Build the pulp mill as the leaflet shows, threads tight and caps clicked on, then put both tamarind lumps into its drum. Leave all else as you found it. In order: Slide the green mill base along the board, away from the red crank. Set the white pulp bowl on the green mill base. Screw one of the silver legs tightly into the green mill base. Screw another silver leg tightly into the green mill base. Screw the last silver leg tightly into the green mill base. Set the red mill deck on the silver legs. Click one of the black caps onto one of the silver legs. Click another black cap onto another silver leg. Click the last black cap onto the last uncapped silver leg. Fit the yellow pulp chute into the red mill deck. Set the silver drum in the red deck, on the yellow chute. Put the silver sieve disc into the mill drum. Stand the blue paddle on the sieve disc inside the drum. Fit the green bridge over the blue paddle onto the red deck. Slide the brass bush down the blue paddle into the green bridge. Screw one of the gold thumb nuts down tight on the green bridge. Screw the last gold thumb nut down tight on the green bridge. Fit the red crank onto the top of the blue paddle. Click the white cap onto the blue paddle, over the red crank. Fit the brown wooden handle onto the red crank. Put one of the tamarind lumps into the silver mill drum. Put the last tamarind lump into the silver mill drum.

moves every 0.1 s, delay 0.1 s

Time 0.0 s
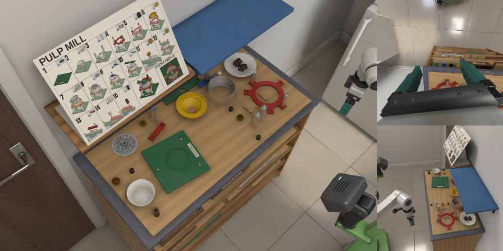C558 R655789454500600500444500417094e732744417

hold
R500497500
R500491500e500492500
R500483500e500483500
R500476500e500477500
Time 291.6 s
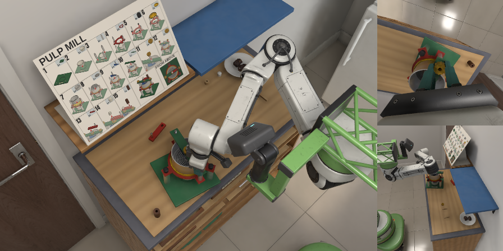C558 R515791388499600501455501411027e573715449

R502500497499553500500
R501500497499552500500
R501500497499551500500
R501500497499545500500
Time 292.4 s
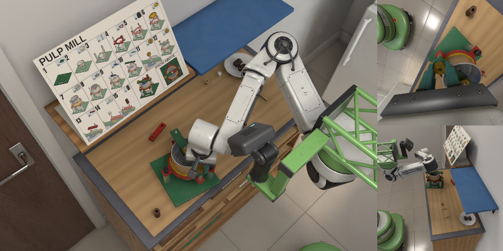C558 R515791388501600501402500518027e573711448

hold
hold
R500500500500500500500
hold
hold
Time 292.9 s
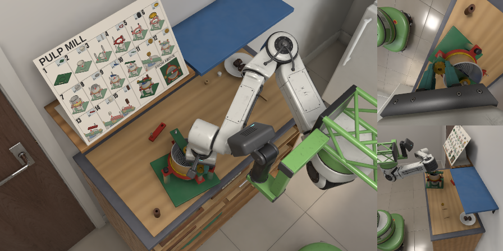C558 R515791388500600501402500520027e573711447

R500500499
R500500500500500500500
hold
hold
hold
R500500500500500500512
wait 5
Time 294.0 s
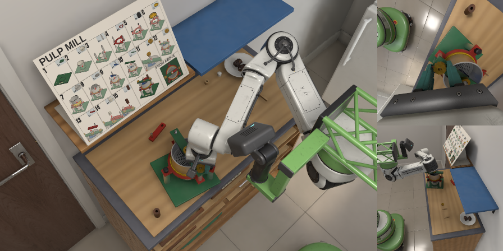C558 R515791388500600501402500520038e573711448

R500499499500496500500
R500500498499484501500
R500500497499470501500
R500500498500458500500
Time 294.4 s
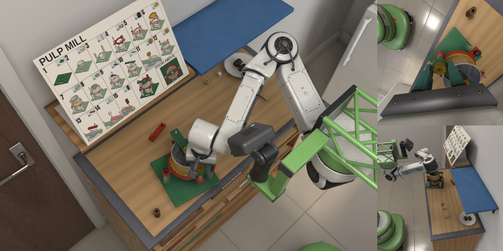C558 R515791388500600501401500515039e573712448

R500500499500451500500e498509502
R500500500500448500500
R500499500500447500500
R500500500500447500500
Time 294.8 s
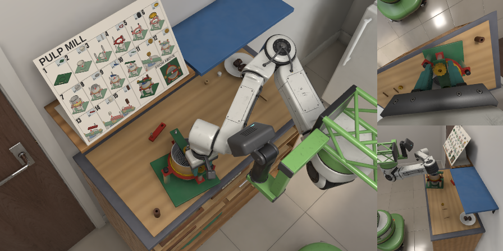C558 R515791387500600500415500447039e573717450

R500500500500447500500e499511503
R500500500500447500500
R500499500501447500500
R500500500500447500500e499510502
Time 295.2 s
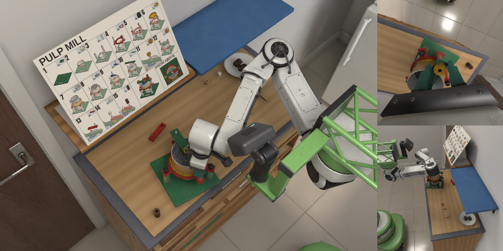C558 R515791387500600500476500403039e572722451

R501500499500447500500
R501500500500447500500
R500499500500446500500e499510502
R500500500500446500500
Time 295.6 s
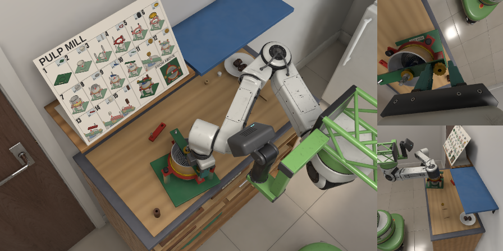C558 R515791387500600500542500409039e572727452

R500500500500447500500
R500500499500447500500e498509501
R500499500500447501500
R500499500500447501500
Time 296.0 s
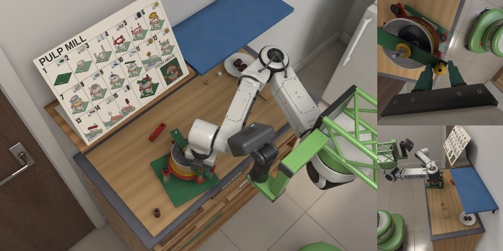C558 R515791387501600500596499473039e571731453

R500500500500447500500e499509501
R500500500500447500500
R501500500500447500500e499506500
R501500500500447500500
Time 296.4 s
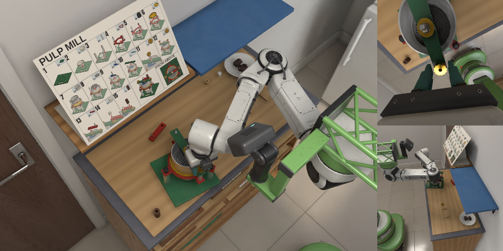C558 R515791387500600500588500548039e571735453

R500499500500447500500
R500500500500447501500e499510500
R500500500500447501500
R500500500500447500500
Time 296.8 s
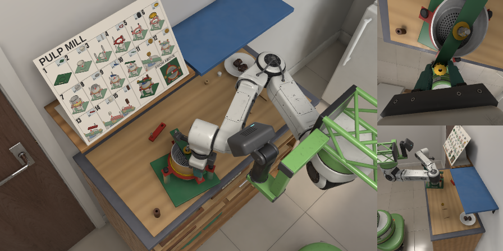C558 R515791387500600500530500595039e570739453

R500500500500448500500e498506499
R500499500500455500500
R500499500500465500500
R500500500500480500500
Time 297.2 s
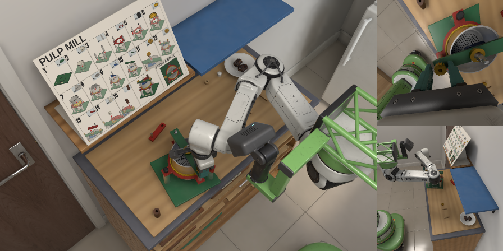C558 R515791387500600500459500591039e570742453

hold
hold
R500500500500500500461
hold
hold
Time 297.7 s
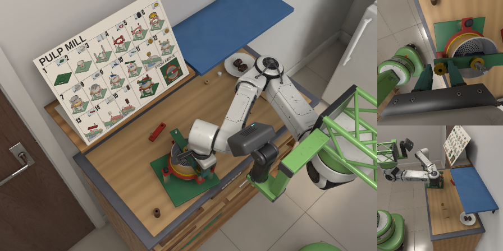C558 R515791387500600500443500582039e570743453

hold
hold
hold
R500499499500504500500
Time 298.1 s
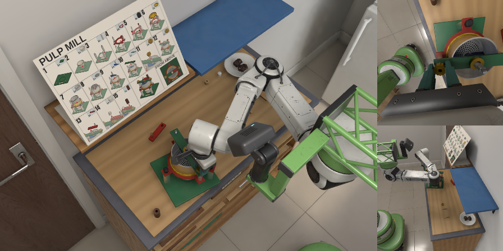C558 R515791387500600500443500582027e570743453

R500499499500516500500
R500499499500529500500e500494500
R501500499500541500500
R501500500500549500500e503490501
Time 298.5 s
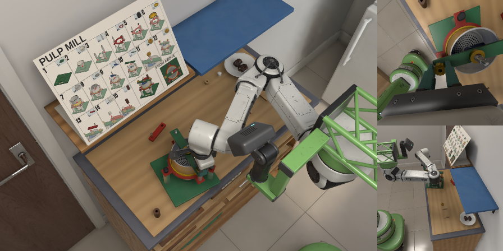C558 R515791387500600500469500595027e570742453

R500499499500553500500
R500499499500554500500
R500499499500553500500
R501499499500553500500e502488500
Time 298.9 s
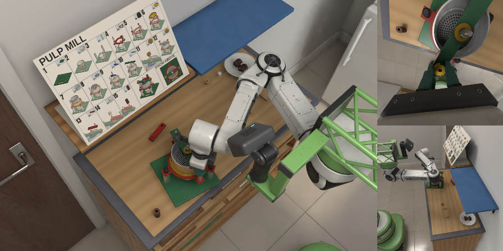C558 R515791387500600500543500590027e570739453

R501499499500553500500
R500499499500553500500
R500499499500553500500
R500499499500553500500e500490499
